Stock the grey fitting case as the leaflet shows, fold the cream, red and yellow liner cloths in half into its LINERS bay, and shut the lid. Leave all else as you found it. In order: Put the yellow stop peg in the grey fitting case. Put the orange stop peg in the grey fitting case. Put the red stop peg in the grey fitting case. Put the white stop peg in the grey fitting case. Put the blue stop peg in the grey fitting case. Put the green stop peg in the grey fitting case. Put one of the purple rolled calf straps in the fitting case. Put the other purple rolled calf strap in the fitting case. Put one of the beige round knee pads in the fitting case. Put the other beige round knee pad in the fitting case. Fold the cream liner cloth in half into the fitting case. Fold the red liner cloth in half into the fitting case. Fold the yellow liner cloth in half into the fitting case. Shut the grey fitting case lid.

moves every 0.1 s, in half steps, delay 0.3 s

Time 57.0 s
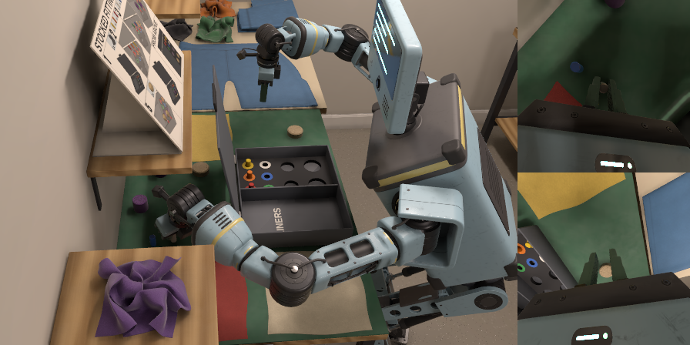C542 R509748614495600500504500600022e581712646 L448773487474591533579500561015e523737424

L528486458500494500500
L533486452500494500500
L536488446502494499500e535492448
L542488441502492499500e542488441
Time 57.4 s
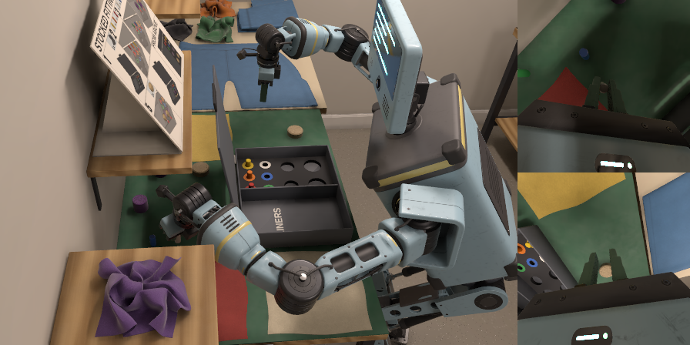C542 R510748614495600500504500600022e581712646 L452768480473591532577500564015e526735418

L547490440500492500500
L552492441499492498500
L556490445499492498500
L558490454500492500500
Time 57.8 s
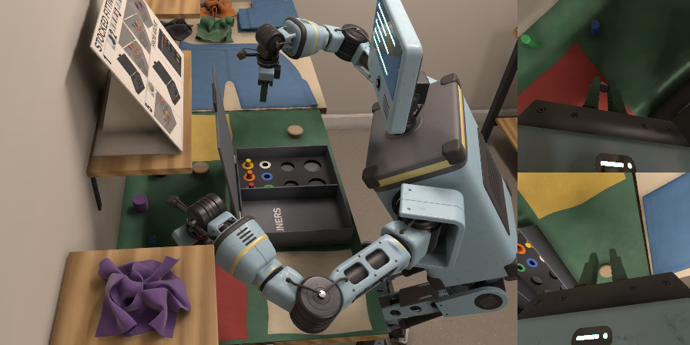C542 R510749614495600500504500600022e581712646 L461765468471590531573500568015e534734406

L561488467500492500500
L567484486502490499500
L573482504502488499500
L582478517500486500500
